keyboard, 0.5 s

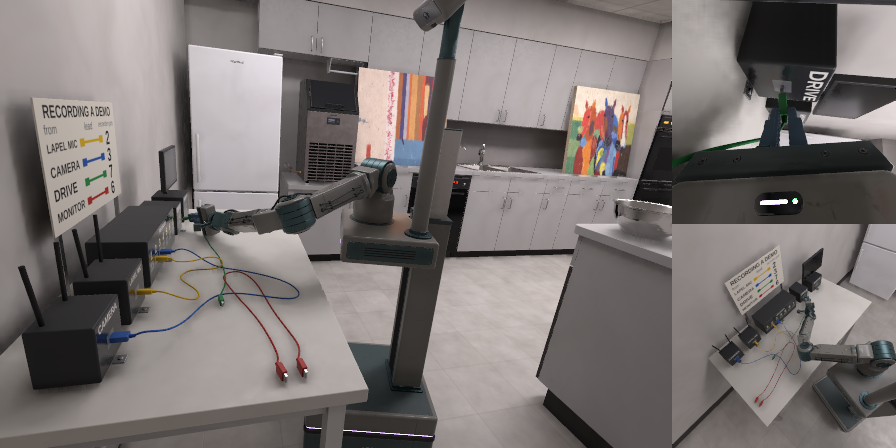R -524 411 1276, -84 13 53, -19 -98 -6, 10. Base. Camera 470, 2 29 96, 100 -8 0

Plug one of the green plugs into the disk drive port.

> a9 f4 s3 k1 l1 x10
